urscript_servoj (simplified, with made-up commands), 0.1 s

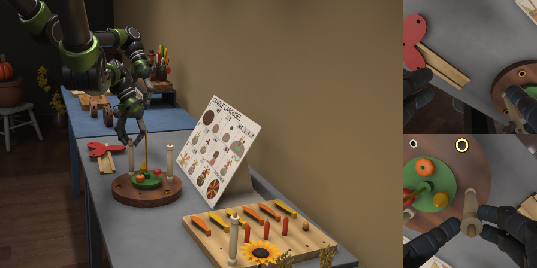R joints -40 23 61 -37 -100 -69, 502 46 163, -1 0 -100, -29 96 0, 16, tips 0 -17 143, 12 16 145, -12 16 145. L joints 4 39 49 42 -95 92, 665 191 249, -13 -3 -99, 5 -100 3, 75, tips 0 47 145, 12 -46 147, -12 -45 147. Torso joints 826. Base. Camera -458 -1070 685, 72 61 -32, 65 -76 3
right: servoj([-0.6967, 0.4045, 1.0725, -0.6413, -1.7492, -1.1984])
right: rq_move(222)
right: set_thumb([0.000, -0.017, 0.143])
right: set_index([0.012, 0.016, 0.145])
right: set_middle([-0.012, 0.016, 0.145])
left: servoj([0.0782, 0.6846, 0.8494, 0.7244, -1.6562, 1.6081])
left: rq_move(103)
left: set_thumb([0.000, 0.047, 0.145])
left: set_index([0.012, -0.046, 0.147])
left: set_middle([-0.012, -0.045, 0.147])
set_torso([0.826])
set_base([0.000, 0.000, 0.0000])

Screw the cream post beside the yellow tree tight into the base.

right: servoj([-0.7040, 0.2811, 1.2571, -0.6933, -1.4397, -1.6760])
right: rq_move(224)
right: set_thumb([0.000, -0.016, 0.143])
left: servoj([0.0782, 0.6862, 0.8459, 0.7242, -1.6548, 1.6069])
left: rq_move(102)
